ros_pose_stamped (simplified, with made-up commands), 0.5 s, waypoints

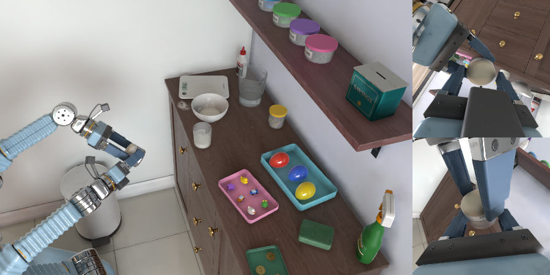R 330 -322 889, 93 -36 -5, -17 -56 81, 66. L 337 -289 913, 2 -82 -57, 91 24 -32, 74. Camera -472 -723 1804, 71 14 -69, 20 -98 1
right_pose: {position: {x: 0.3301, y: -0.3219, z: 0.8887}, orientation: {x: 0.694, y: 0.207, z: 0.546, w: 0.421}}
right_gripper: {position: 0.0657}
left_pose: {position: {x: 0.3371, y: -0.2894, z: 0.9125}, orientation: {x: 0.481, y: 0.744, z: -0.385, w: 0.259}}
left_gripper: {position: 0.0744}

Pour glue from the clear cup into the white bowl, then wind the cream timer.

right_pose: {position: {x: 0.3299, y: -0.3217, z: 0.8894}, orientation: {x: 0.693, y: 0.207, z: 0.547, w: 0.421}}
right_gripper: {position: 0.0551}
left_pose: {position: {x: 0.3372, y: -0.2912, z: 0.9116}, orientation: {x: 0.481, y: 0.744, z: -0.385, w: 0.260}}
left_gripper: {position: 0.0554}
